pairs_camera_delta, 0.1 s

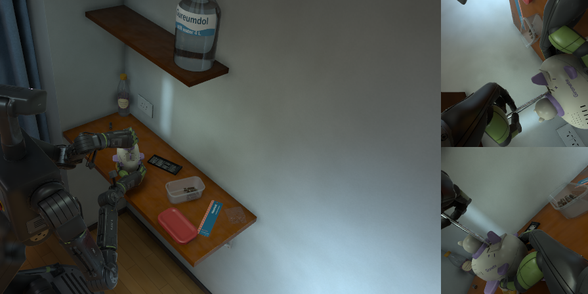R -389 77 1726, -31 -54 78, 94 -6 33, 73, tips 16 3 125, 21 92 126, 4 90 125, -12 85 121, -28 104 102. L -367 -55 1648, 17 -44 88, -96 -26 6, 0, tips 17 -35 107, 19 -52 107, 7 -46 62, -10 -44 56, -22 -42 50. Base. Camera 1271, 14 -77 -62

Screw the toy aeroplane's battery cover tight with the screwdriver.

R: position x=+0 y=+0 z=+1 rotation rx=-0.1 ry=+0.0 rz=+0.1 grip=-15 thumb thumb_x=+4 thumb_y=+54 thumb_z=-13 index index_x=-1 index_y=-37 index_z=-5 middle middle_x=+1 middle_y=-20 middle_z=-3 ring ring_x=+0 ring_y=+0 ring_z=+0 little little_x=+0 little_y=+1 little_z=-1 | L: position x=+0 y=+4 z=+3 rotation rx=-1.9 ry=+9.4 rz=+7.1 thumb thumb_x=+3 thumb_y=-23 thumb_z=-13 index index_x=+6 index_y=+23 index_z=-22 middle middle_x=+0 middle_y=+0 middle_z=+0 ring ring_x=+0 ring_y=+0 ring_z=+0 little little_x=+1 little_y=+0 little_z=+0 | base forward=+0 left=+0 turn_left=+0.0
